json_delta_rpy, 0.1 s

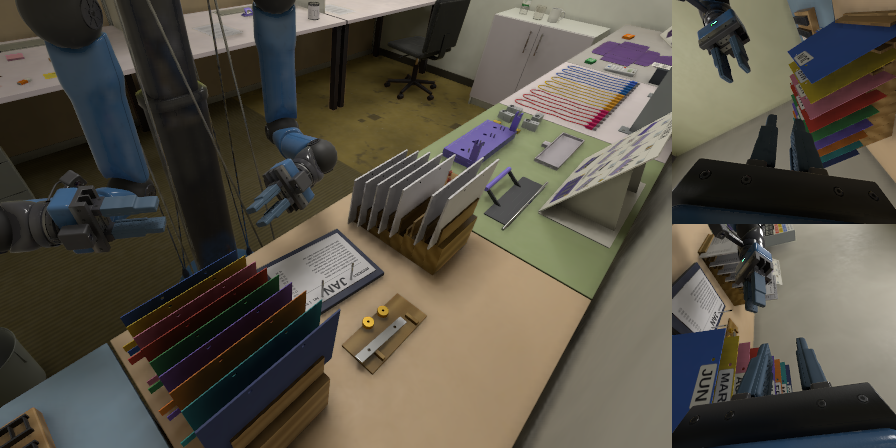R 385 -265 271, 54 84 0, 0 0 100, 32. L 435 -106 212, 30 -95 -2, 58 20 -79, 20. Base. Camera 869 -364 656, -50 53 -68, 70 72 5

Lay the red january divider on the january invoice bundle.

{"right": {"rotation": {"roll": -0.1, "pitch": 0.0, "yaw": -0.1}}, "left": {"position": {"x": 7.2, "y": -6.6, "z": -0.2}, "rotation": {"roll": 1.6, "pitch": -3.3, "yaw": -1.6}}}
